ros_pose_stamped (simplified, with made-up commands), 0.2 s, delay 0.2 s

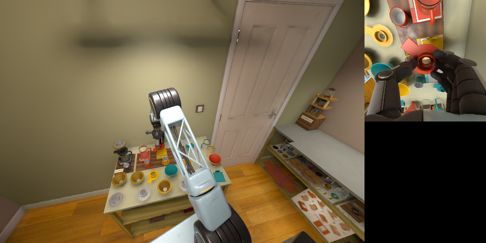R 819 -17 189, 0 0 -100, 89 -46 0, 46, tips 0 -33 176, 30 27 178, 0 36 179, -30 26 177. Base. Camera 19 163 1000, 73 -38 -58, -46 -89 0
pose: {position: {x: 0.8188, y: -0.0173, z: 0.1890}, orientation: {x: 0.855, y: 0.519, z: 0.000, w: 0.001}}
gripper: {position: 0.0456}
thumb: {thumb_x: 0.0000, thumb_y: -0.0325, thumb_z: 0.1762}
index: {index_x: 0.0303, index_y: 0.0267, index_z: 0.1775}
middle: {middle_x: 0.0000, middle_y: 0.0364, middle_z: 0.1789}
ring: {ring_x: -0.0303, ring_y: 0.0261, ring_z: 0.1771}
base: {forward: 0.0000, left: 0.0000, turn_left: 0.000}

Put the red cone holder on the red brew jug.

pose: {position: {x: 0.8526, y: 0.0497, z: 0.1979}, orientation: {x: 0.925, y: 0.380, z: 0.000, w: -0.001}}
gripper: {position: 0.0310}
thumb: {thumb_x: 0.0000, thumb_y: -0.0291, thumb_z: 0.1753}
index: {index_x: 0.0303, index_y: 0.0283, index_z: 0.1776}
middle: {middle_x: 0.0000, middle_y: 0.0269, middle_z: 0.1769}
ring: {ring_x: -0.0303, ring_y: 0.0273, ring_z: 0.1774}
base: {forward: 0.0001, left: 0.0000, turn_left: 0.000}
